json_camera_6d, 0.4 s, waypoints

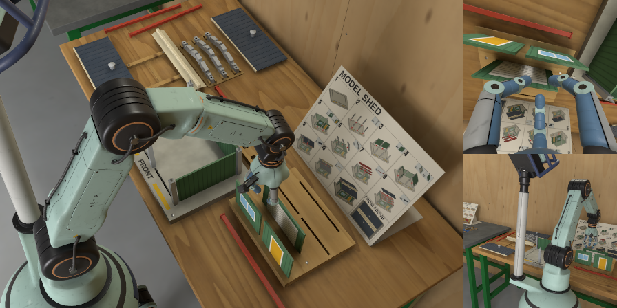R 93 96 1247, 1 57 82, -22 -80 56, 34, tips 0 -25 146, 22 12 147, -22 13 147. Base. Camera 1218, 0 -59 -81
{"arm": {"position": [0.093, 0.096, 1.247], "rotation": [-0.975, 0.191, -0.117, -0.223, -0.800, 0.557], "gripper": 0.034, "thumb": [0.000, -0.025, 0.146], "index": [0.022, 0.012, 0.147], "middle": [-0.022, 0.013, 0.147]}, "base": [0.000, 0.000, 0.000]}

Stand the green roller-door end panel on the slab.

{"arm": {"position": [0.132, 0.121, 1.240], "rotation": [-1.000, 0.004, 0.029, 0.013, -0.820, 0.572], "gripper": 0.034, "thumb": [0.000, -0.025, 0.147], "index": [0.022, 0.012, 0.146], "middle": [-0.022, 0.013, 0.147]}, "base": [0.000, 0.000, 0.000]}
